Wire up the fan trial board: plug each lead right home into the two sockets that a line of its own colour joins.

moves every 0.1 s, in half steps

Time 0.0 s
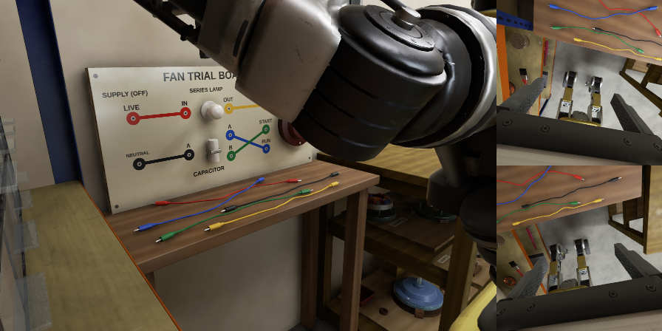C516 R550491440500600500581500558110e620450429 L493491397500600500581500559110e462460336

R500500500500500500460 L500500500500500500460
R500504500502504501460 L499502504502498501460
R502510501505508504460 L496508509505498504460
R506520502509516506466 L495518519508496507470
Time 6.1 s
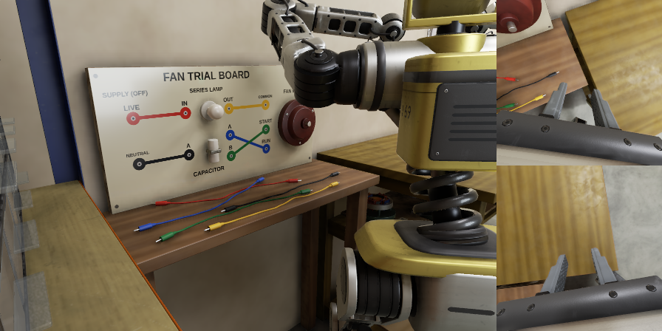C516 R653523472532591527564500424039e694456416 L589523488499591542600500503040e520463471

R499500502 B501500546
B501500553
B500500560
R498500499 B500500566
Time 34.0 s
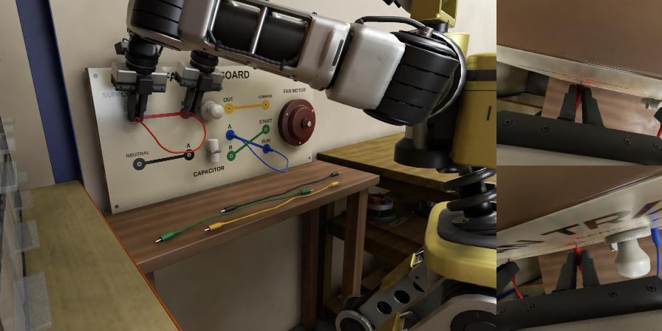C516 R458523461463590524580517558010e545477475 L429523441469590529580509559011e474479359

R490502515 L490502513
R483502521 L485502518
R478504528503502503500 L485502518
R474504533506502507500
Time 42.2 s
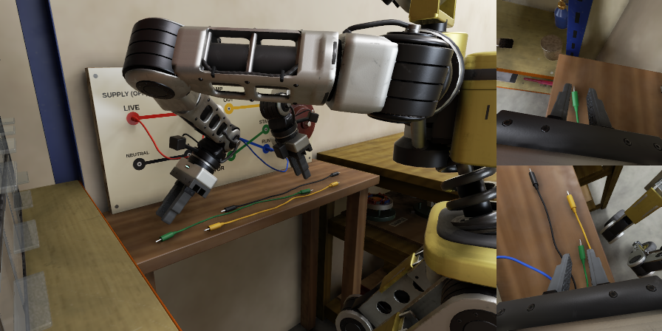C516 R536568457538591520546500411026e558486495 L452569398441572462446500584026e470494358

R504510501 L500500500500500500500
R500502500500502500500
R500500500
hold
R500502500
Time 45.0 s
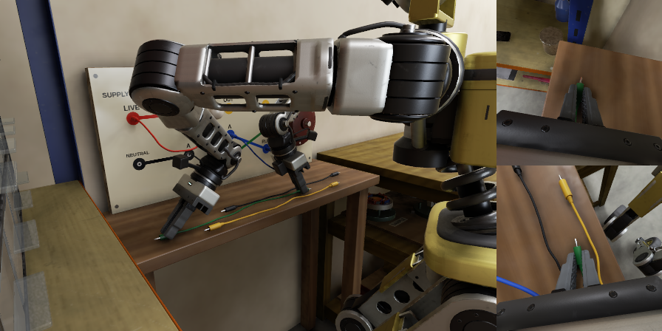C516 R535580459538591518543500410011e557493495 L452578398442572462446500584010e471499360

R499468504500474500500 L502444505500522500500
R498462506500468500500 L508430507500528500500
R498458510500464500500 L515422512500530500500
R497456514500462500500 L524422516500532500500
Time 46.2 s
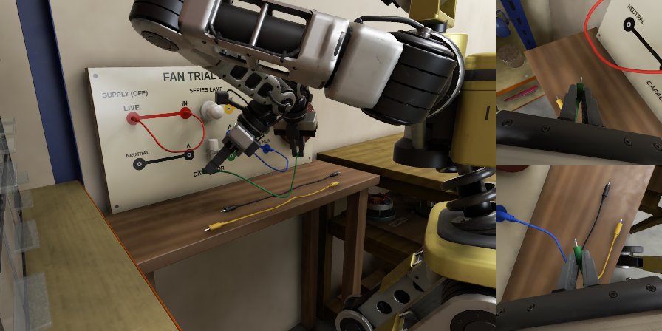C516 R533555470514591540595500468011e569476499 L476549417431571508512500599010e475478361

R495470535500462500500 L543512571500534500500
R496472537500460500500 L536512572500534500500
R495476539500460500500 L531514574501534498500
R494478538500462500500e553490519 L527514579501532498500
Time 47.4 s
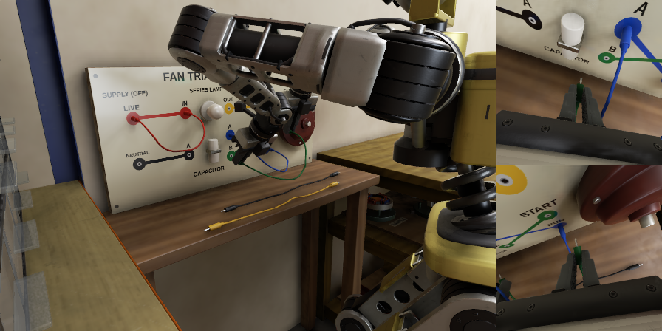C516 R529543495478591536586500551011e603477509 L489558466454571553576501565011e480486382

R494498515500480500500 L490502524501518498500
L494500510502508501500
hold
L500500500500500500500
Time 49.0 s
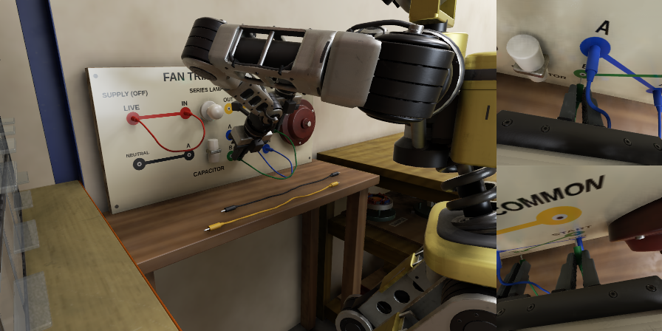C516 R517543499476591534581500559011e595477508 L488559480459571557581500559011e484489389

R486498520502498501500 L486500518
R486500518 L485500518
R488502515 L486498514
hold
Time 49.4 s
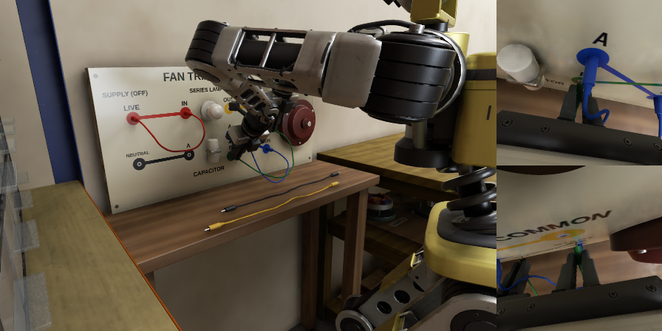C516 R516543502476591534581499559011e594477508 L486559482459572556581500559011e485490390

R493500508501500503500
hold
hold
R488502515 L489498513
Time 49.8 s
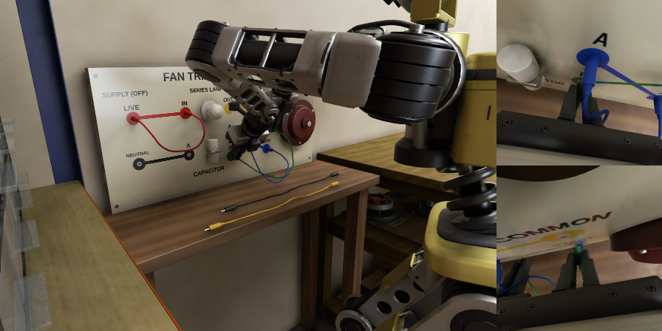C516 R516543502476591534581499559011e594477508 L486559482459572556581500559011e485490390

R484502519 L484500519
R479502526503500503500 L482500525
R472502532506500507500 L478500530
R472504534509500510500 L475502531507500505500
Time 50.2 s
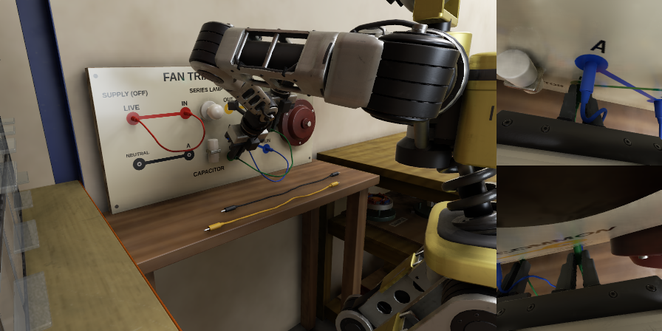C516 R515543503477591534581499559011e593477508 L485559484459573555580501559011e486490392

R475504531509500510500 L478502528510500506500
R476502529504500506500 L479502526504502501500
R476500529497500501500 L479500526498502495500e507496509
R476502529501500503500 L479502526501500498500e509494510
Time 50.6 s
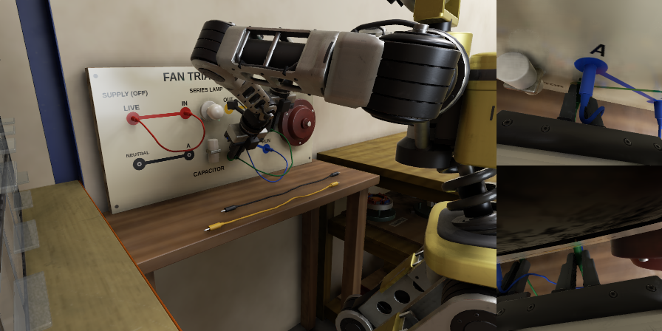C516 R515543503478592531581499559011e593478508 L485559484460574554581500559011e486490392

R476502527507500509500 L482502525507500503500e504502506
R485502516509500510500 L488502515
R494502504506500507500 L496502505
R497500503 L497502503
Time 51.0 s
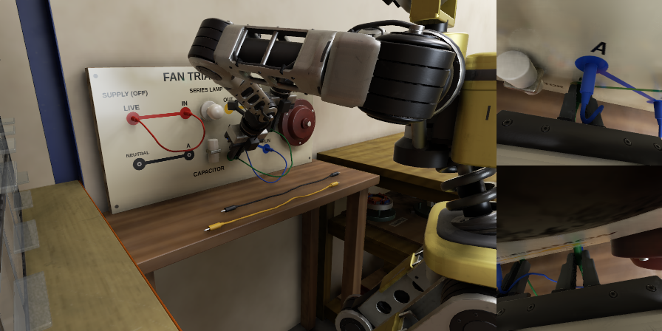C516 R515543503477591533581499559011e594477509 L485559484459572556581500559011e486489392

R497500503 L497502503
hold
hold
R497500503501500503515 L497502503500500500515
hold
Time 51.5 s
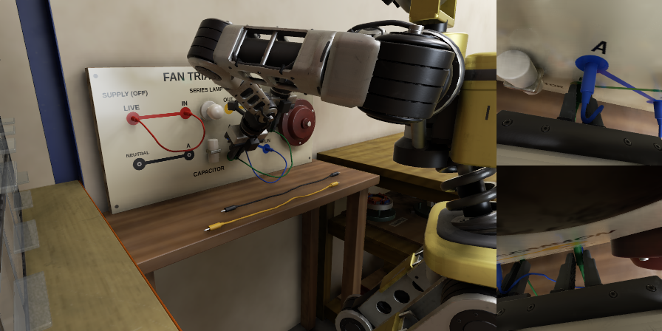C516 R514543504476591534581499559025e594477509 L485559484459572556581500559011e486489392

hold
hold
R504496495 L504496495
R510490487 L511490487
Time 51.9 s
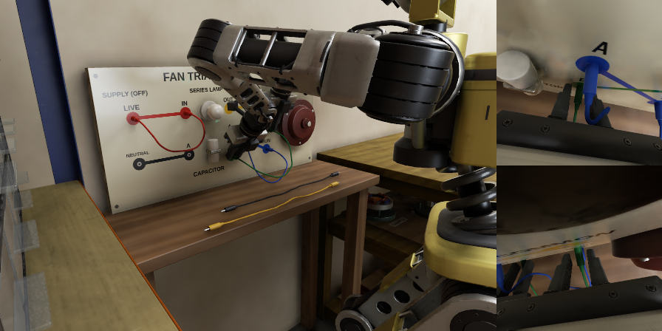C516 R515543503475591534581500559026e594477509 L485559484459572556581500559026e486489391

R518482475 L518480475
R527472463e513480494 L527472463
R527474463500502500500 L525474463500498500500
R520484478502506501500 L516484476500496500500
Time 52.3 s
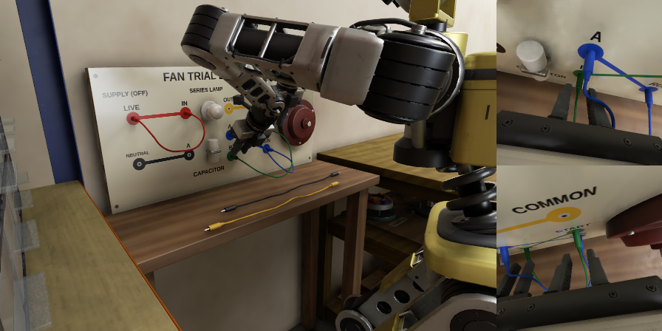C516 R519538497475591534581500559026e597474508 L490554477459572556580500560026e484484387

R518496488504512501500 L510490485498490499500
R526504489504520501500 L510488480498482499500
R539508488506528502500 L509484467498474499500
R547514490507534503500 L499486459498470499500
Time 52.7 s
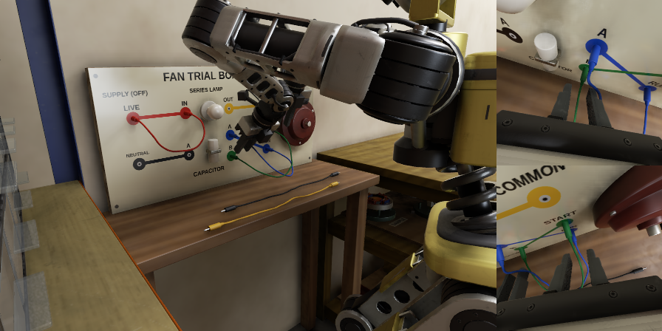C516 R525538494479589540588499547026e597473507 L492551472453572550572500569026e485481388

R549520496507536503500 L490490455499468497500
R550526498507536503500 L482498454499466497500
R550528498507536503500 L479506455497466497500
R549528500508536501500e486500497 L476510456497468497500
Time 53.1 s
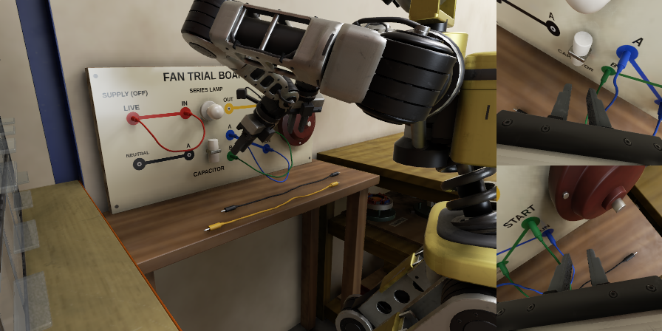C516 R536543493489586550598500522026e596474508 L489550463443574536554500584026e485480387

R549528502508538501500 L479514455499468497500
R547528501508538501500 L483518455498466499500
R547532501509536499500 L487520456498466499500
R546532503509536499500 L492520456499468497500
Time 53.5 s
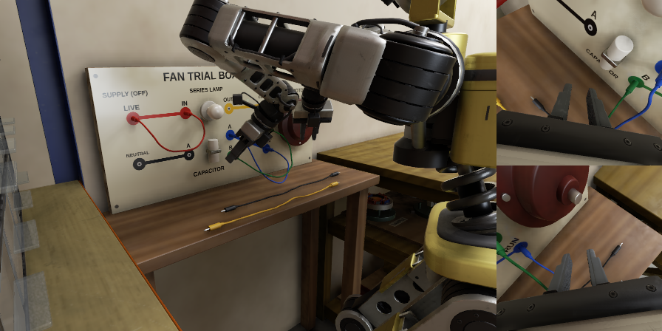C516 R546549493503583556600500495026e593475508 L485554453437575521532500595026e484481387

R545532505509538499500 L492522454499468497500
R545532505510538497500 L494524455499468497500
R545534505508536497500 L495526457499466497500
R543534504508536497500 L497526458499466497500
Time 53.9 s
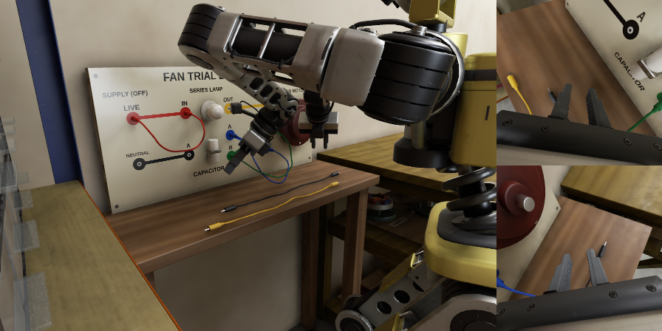C516 R556556494520578559595499468026e589480508 L483559443436576505508500600026e483485386

R543536504508536497500 L499528459499468497500
R543538504508536497500e488522504 L500530461501468496500
R539536505508536497500 L501532466501468496500
R531534504506538496500 L499532474501468498500
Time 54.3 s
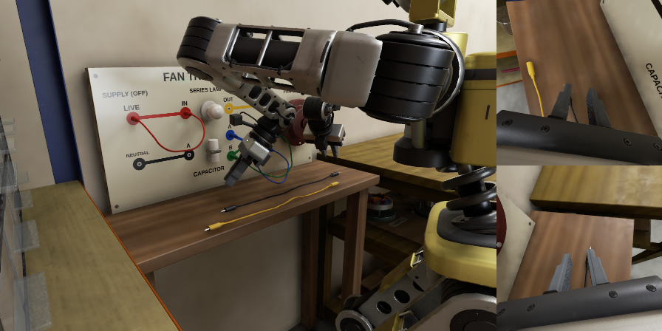C516 R565564495538574555583500444026e586485509 L483565435438578490484499599026e482489387

R523528502506532496500 L500528483499472497500
R512520503503522497500 L501520492501478498500
R504512500501514498500 L501512496501486498500
R501506498501506498500
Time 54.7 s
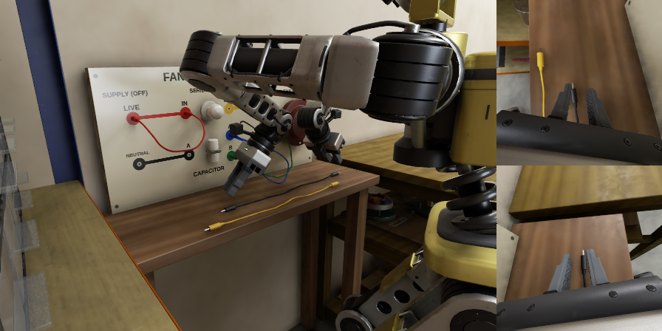C516 R568569496549572549571500430026e584489509 L483570433442579480467500595026e483493388

R500500500
hold
hold
hold
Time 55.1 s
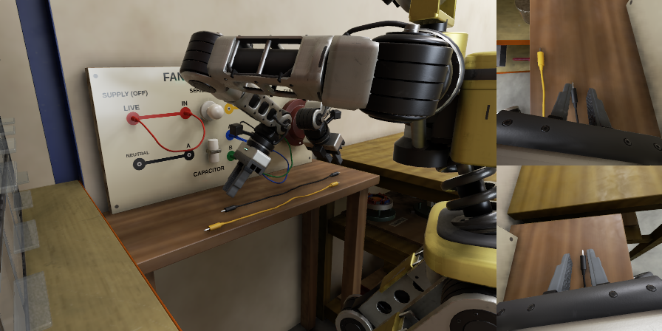C516 R568569495550571549571500429026e584489509 L483570433442579480467500594026e483494388

R498518499499502502500 L501516498
R499534497 L503532497500498500500
R499542497500502500500 L504542500
R497542497499502502500 L504540500500498500500
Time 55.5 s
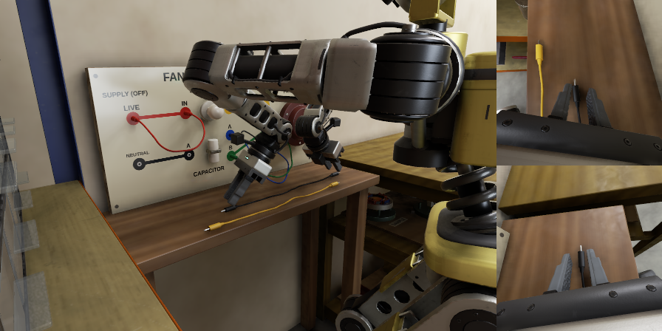C516 R568576495550572548570500428026e582492509 L484576433442579479466500594026e483497390

R498534499 L503532499
R498522499 L500522500
R500510500500500500500 L500510500500500500500
hold
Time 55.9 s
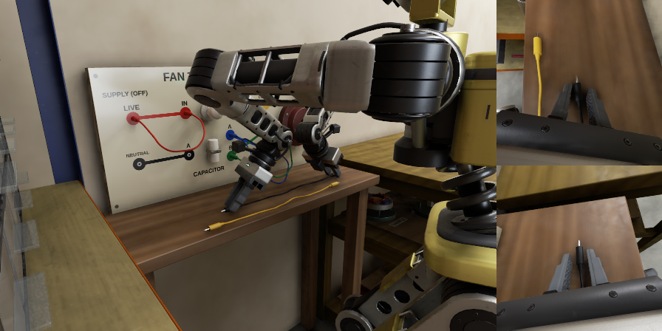C516 R567580495550572548569500428026e580496509 L484580432442579479466500594026e484500391

R500502500
R500502500500500500474 L500504500500500500474
hold
hold
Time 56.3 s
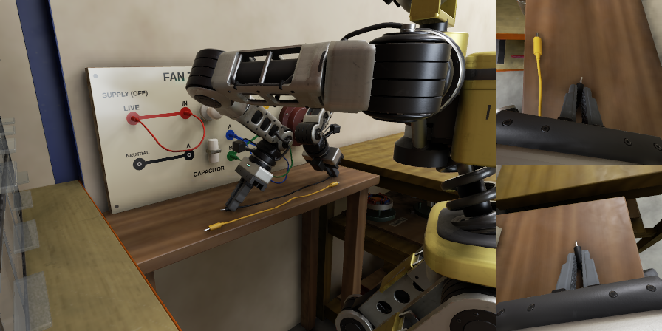C516 R567580495550572548569500428010e580496509 L484580433442578479466500594010e484500391

hold
hold
hold
R500492500501496503500 L499498497498504499500
R498476493503492503500 L500488496496508499500
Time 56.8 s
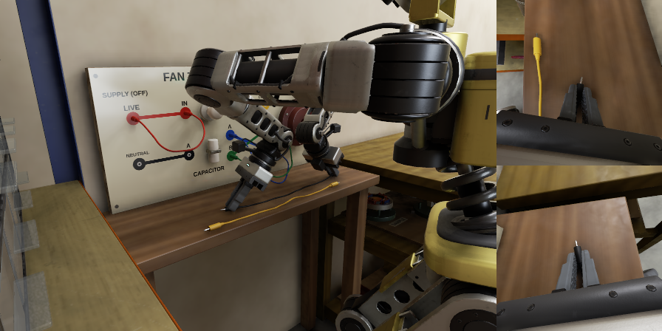C516 R567578495548572550571501429010e580495509 L484580432442579479468501595010e484500391

R495452481506486507500 L498470493494514498500
R485432468507478509500e485456488 L496456488494520498500
R471420454511472511500 L490448483493524497500
R458420443512468513500 L483446478490528498500
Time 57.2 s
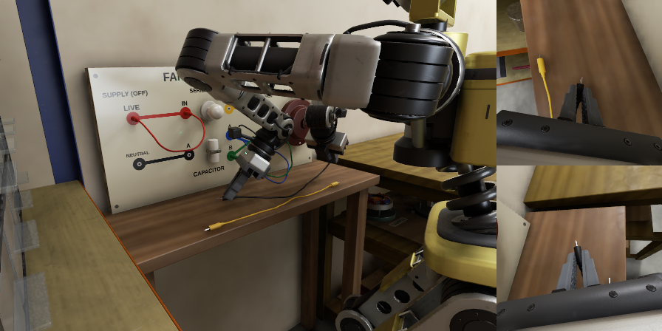C516 R563564487533572561581511443010e577487506 L483570430440579485483506598010e481493386

R446428436509466514500e437452454 L475448475489530500500
R436436432509466516500e427436435 L468450472489530500500
R429446429509468516500e423426416 L460456471489530500500
R423456429507468516500e432432411 L456462470489530500500
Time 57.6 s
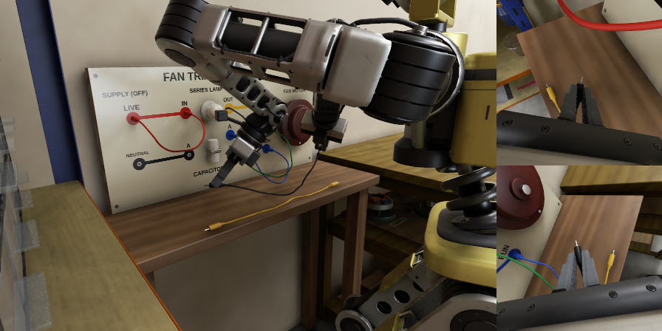C516 R549551472508570571591525466010e562474493 L475560424438578493505514599010e478483375

R416468428504466517500e444454418 L452468470489530500500
R414478430503466519500e454458415 L448472473488530502500
R408486434503466519500e461470420 L446478474490530503500
R405494437502466518500e467488437 L442484477490530503500
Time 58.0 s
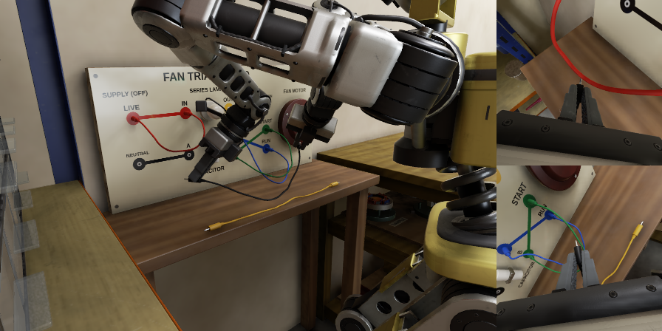C516 R530546458481567572592537490010e551465475 L464554418436577501527521594010e475477361

R403502440499466519500e470504452 L438488482490530503500
R400506448499466519500 L437488486490530505500
R395512455499466519500 L436488492491530505500e493508446
R392518464496466520500e480530492 L437490501491530505500e493518452
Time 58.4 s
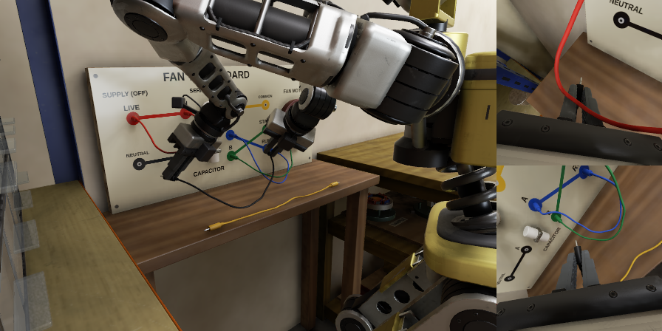C516 R508548447455562564586549512010e545467466 L451552416435575510546528584010e474476349

R391522476495464519500 L437490512491530505500e494518461
R392526492495464519500 L440486522491532507500e494522472
R392528507495466519500 L442486527491532507500e495516485
R394528523493466517500 L447488531493530508500
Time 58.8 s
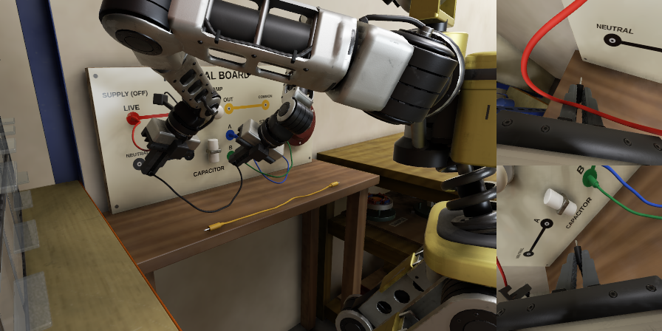C516 R485553445433557548573561530010e542473468 L438549420435573520562536569010e472480343

R407524539492466516500 L456490536493530508500
R425516548490466515500 L466494536493530508500
R453510542493472512500 L476496527495524507500
R475506531494482509500e524522548 L487498516497516503500
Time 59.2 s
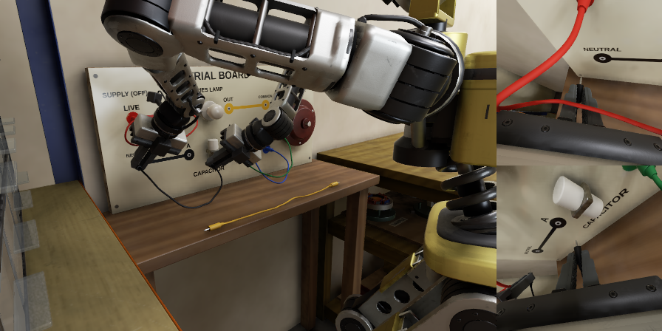C516 R471556453419551529559570541010e546478478 L431548427436571530572542555010e472481344

R491502518496492505500e517516533 L495498507
L499498504500502500500
L500500500
hold
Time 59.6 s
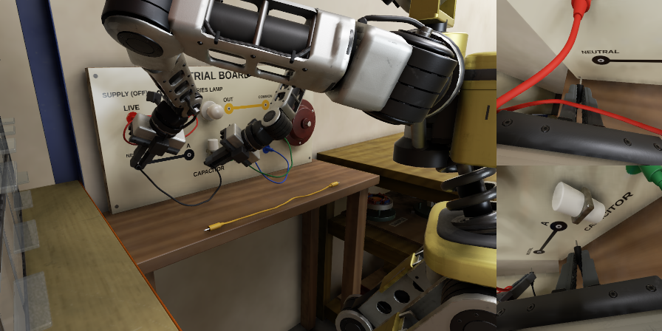C516 R470556455418551526557571541010e549480482 L431548427437571531573542553010e472481344

R497500501 L502502501
R487494499 L505506510
R477486498 L508512523
R470480499 L509516532
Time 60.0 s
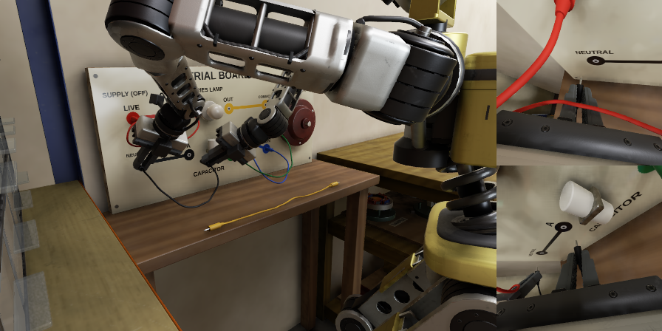C516 R467554455418551526557571541010e548479481 L432550430437571530573542553010e472482347

R470482501501500498500 L508516533
R474488505 L502512529
R481492510 L495506524
R486496514 L490502520
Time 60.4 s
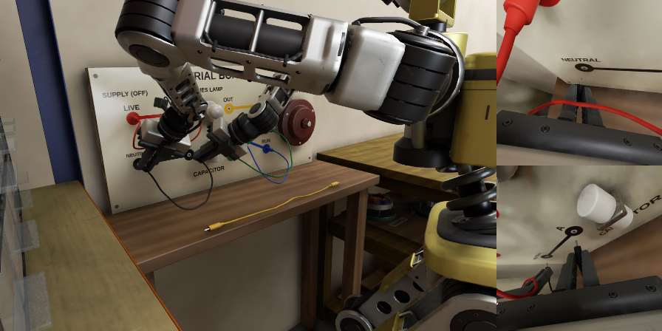C516 R462552456418551526558570542010e547478480 L432552436437571531573542553010e472483353

R487498516e506510513 L489500517
R489500517e506518517 L488498515
R489500517e505516515 L487498516
R486500518 L486498518
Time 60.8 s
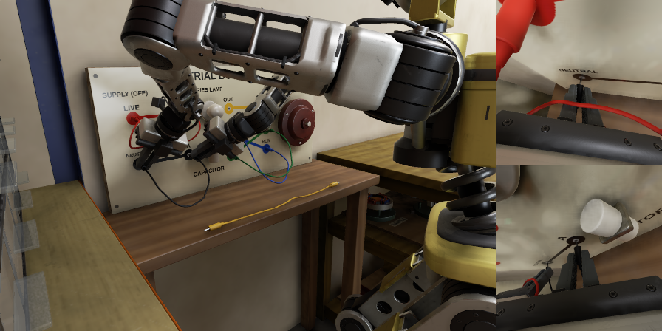C516 R459552460418551526558570542010e548481482 L430552440437571531574542553010e472484357

R486500518 L486500520
R490500515 L488500515
hold
hold
R488502515 L488500515
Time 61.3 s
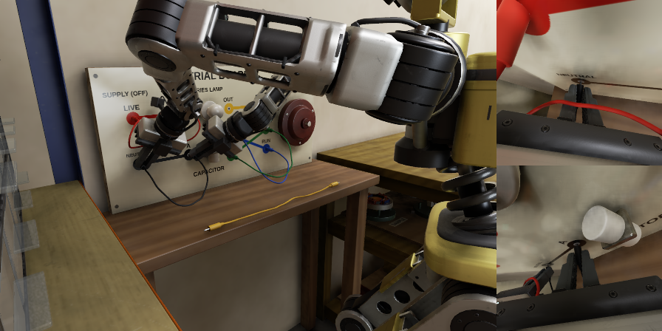C516 R459552461418552526558570542010e549481483 L429552441437572530573542553011e472485359

R485502522 L484500519
R481502527501502503500 L484502519
R477502532503504503500
R478504528505506504500 L483502521505502504500
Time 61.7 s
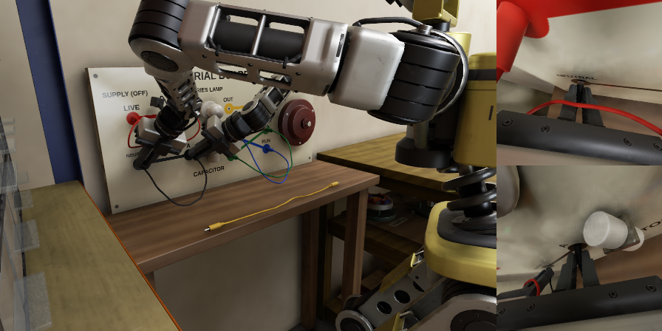C516 R458552462418552525557570542010e549482484 L429552441437572529573542553011e472485360

R478504530507508505500 L482502523
R477504532502504501500 L482502523504504501500
R479502532496498499500e509506514 L482500523502502501500
R479502532499502502500e510518519
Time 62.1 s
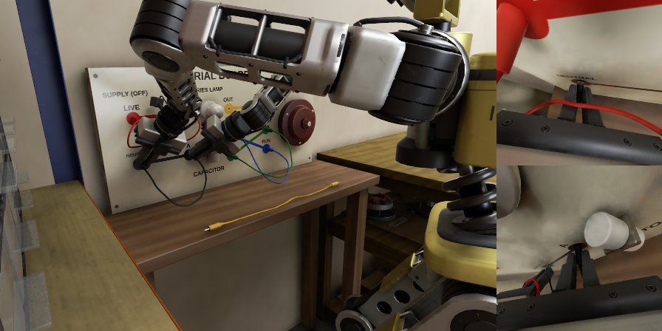C516 R458552462418553523557570542010e550482485 L429552441437573528573542554011e473485361

R479502531504508506500e499524508 L483502521505504504500
R486502518e496514500 L487502516
R494502509503506503500 L490502513
R497502507 L491502512
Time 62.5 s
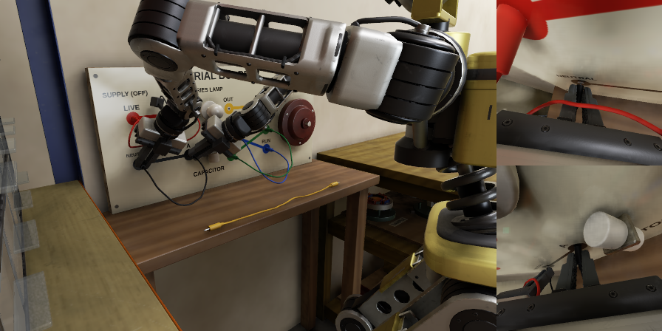C516 R458552462418552525557571542010e550484486 L428552441437573528573543554011e472485360

R497502507
hold
hold
R497502507502502501510 L490502513504502501510
hold
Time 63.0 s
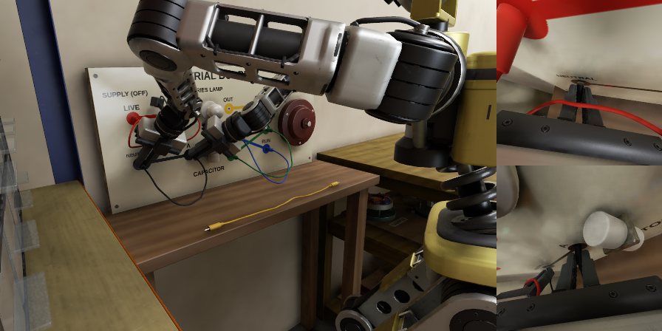C516 R458552462418551526557571542016e550485486 L428552442437572529573543554017e472485360

L492502510504502501500
hold
R504504491 L502504494
R509506478 L513508479
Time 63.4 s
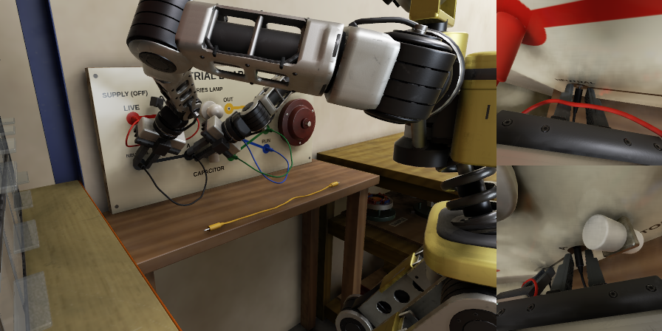C516 R458552462418551526557571542020e550485486 L428552443437571530573542553021e472485360

R512508468 L521510463
R516506465 L523508458
R513506473 L519508469
hold
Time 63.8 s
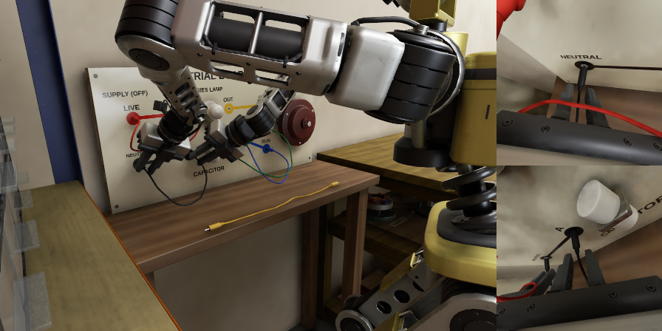C516 R460553456418551526557571542020e548486484 L432554435437571530573542554021e471484353

R501502498 L503502497
hold
R500500500500500500488 L500500500500500500488
hold
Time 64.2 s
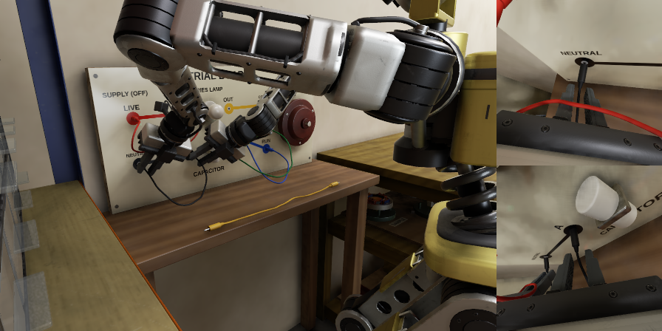C516 R460554455418551526557571542011e548486484 L432554434437571530573542554008e471484352

R500500500
hold
R497500503 L498500506
R491500512 L491500512
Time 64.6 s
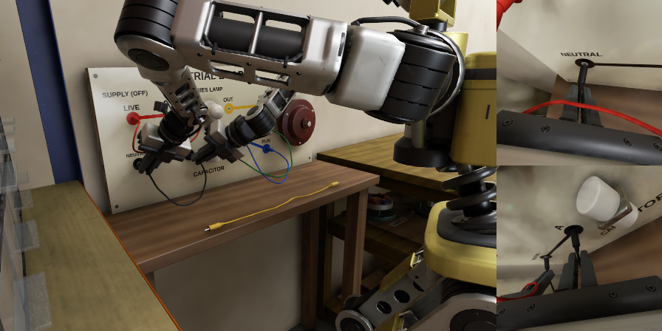C516 R460554456418551526557571542007e548486484 L432554435437571530573542554008e471485353

R488500519 L486500518
R487500521 L486500520
R483502526500502500495 L481500527502502501495
R479502531500502500492 L475500535
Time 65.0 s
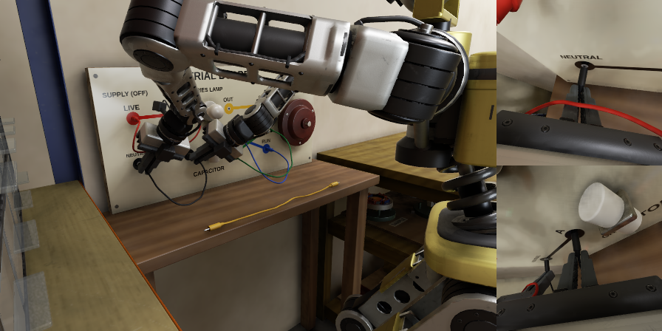C516 R459553457418551525557571542006e548486484 L431554436437573528573542554006e472485355

R477502536 L474500539
L473500541
R485502528 L479500532
R495502513 L489500517
